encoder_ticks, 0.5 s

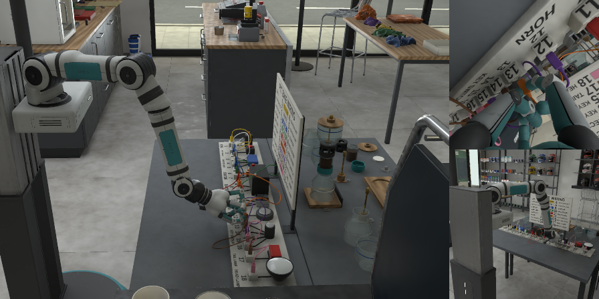R joints 24 77 87 -33 -44 16, 732 -198 60, 85 3 -53, 53 -7 84, 38, tips 0 28 100, 13 1 142, 16 21 108, -16 21 108, -11 1 140. Torso joints 861. Base. Camera 561 -1636 1022, 6 90 -44, 100 -6 2
2324,2921,3038,1670,1551,2230,38,0,28,100,13,1,142,16,21,108,-16,21,108,-11,1,140,861,0,0,2048

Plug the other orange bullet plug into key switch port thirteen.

2276,2927,3052,1873,1552,2162,38,0,28,100,1,-1,136,16,22,109,-16,22,109,0,-2,135,861,0,0,2048
